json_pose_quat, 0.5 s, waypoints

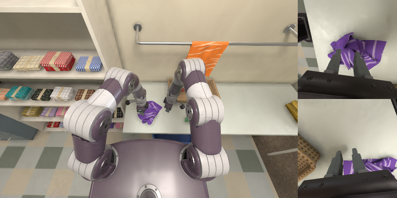R 441 -148 65, 0 0 -100, -88 47 1, 27. L 408 45 90, -1 -4 -100, 99 -14 0, 34. Base. Head 0 57. Camera 12 -1 877, 54 0 -84, 0 -100 0
{"right": {"position": [0.441, -0.148, 0.065], "rotation": [0.001, 0.514, -0.858, -0.003], "gripper": 0.027}, "left": {"position": [0.408, 0.045, 0.090], "rotation": [0.011, 0.756, 0.654, -0.015], "gripper": 0.034}, "base": [0.000, 0.000, 0.000], "head": [0.002, 1.001]}

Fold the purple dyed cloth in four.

{"right": {"position": [0.460, -0.116, 0.052], "rotation": [-0.001, 0.488, -0.873, -0.006]}, "left": {"position": [0.505, 0.052, 0.079], "rotation": [0.006, 0.725, 0.689, 0.004], "gripper": 0.028}}
